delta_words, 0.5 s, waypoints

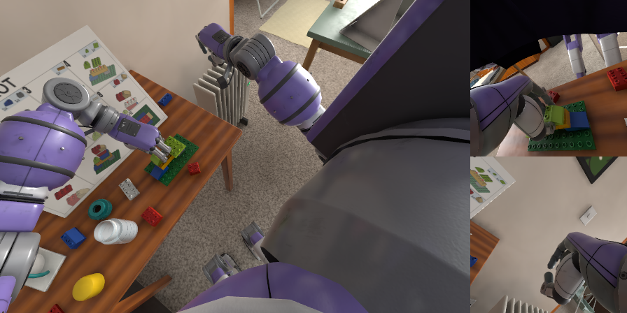R -83 375 504, -27 82 50, -59 -55 59, 1, tips 17 35 106, 18 59 108, 6 44 74, -10 40 66. L -223 469 215, 8 100 1, -97 8 21, 17, tips 11 -31 122, 27 -69 126, 6 -57 122, -10 -43 56. Base. Head -40 66. Camera 537, 0 91 41, 100 0 0

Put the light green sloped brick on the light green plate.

R right 0t500500500i500500500m500500501r500500500 L right 3 up 2 near 2 tipnear 3 ccw 5 close 15t505476491i495522493m500505497r500500500 B500500500
